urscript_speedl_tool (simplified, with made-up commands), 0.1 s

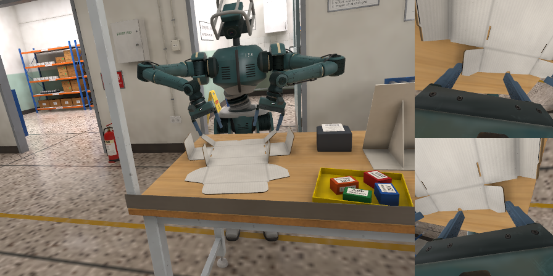R -23 339 1289, 30 95 -4, -94 31 13, 93. L 229 340 1251, -29 96 4, -95 -29 13, 94. Base. Camera 414, -3 28 96, 99 11 0

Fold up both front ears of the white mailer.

right: speedl(in_tool([-0.004, -0.080, 0.002, -0.03, 0.00, 0.00]), a=5)
right: rq_move(67)
left: speedl(in_tool([-0.002, 0.078, -0.004, 0.00, 0.00, 0.00]), a=5)
left: rq_move(67)
set_base([0.000, 0.000, 0.00])
